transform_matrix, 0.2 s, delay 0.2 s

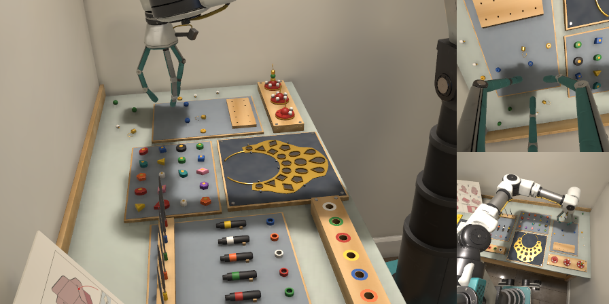R -425 -570 85, 1 1 -100, 64 -77 0, 54, tips 0 -33 199, 29 17 200, -29 17 200. Base. Camera 787 -716 658, -83 21 -53, 27 96 -4
matrix: 0.770 0.638 0.007 -0.425 0.638 -0.770 0.011 -0.570 0.012 -0.004 -1.000 0.085; gripper: 0.054; thumb: 0.000 -0.033 0.199; index: 0.029 0.017 0.200; middle: -0.029 0.017 0.200
base: 0.000 0.000 0.000

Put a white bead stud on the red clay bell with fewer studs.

matrix: 0.973 0.232 0.000 -0.459 0.232 -0.973 0.001 -0.685 0.000 -0.001 -1.000 0.070; index: 0.029 0.017 0.199; middle: -0.029 0.016 0.200
